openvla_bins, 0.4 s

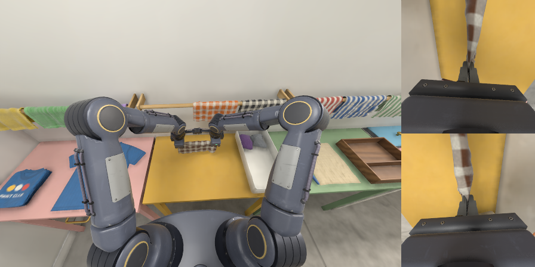R 75 54 798, -1 45 89, -5 -89 45, 3. L -113 62 791, -2 45 89, 5 89 -45, 2. Base. Head -3 49. Camera 803, 0 -66 -75

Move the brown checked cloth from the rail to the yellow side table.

138 135 156 121 128 128 9 137 135 156 122 129 127 8 128 128 128 128 128
